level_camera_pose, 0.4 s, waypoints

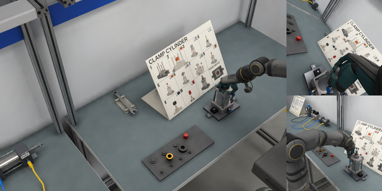R 319 1082 1031, 0 100 0, -87 0 50, 2, tips 13 29 91, 16 49 93, 5 37 53. Base. Camera 1220, -2 72 69, 100 3 0
R580771508500600500413500550002t500500500i500500500m500500500 B500500500

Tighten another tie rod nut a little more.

R580771508500600500419500558000t505524482i506475478 B500501500
